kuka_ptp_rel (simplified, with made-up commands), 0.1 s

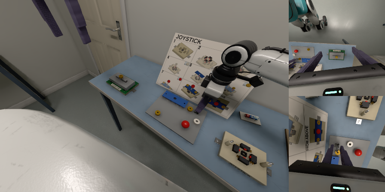R joints 92 21 -91 83 92 -90 -16, 503 -77 52, 0 0 -100, -98 20 0, 28. L joints 1 135 13 92 136 -99 11, 355 415 330, 0 0 -100, 0 100 0, 128. Torso joints 327. Base. Camera 140 35 443, 59 30 -75, 45 -89 0

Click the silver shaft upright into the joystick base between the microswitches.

R: GRIP(0.0)
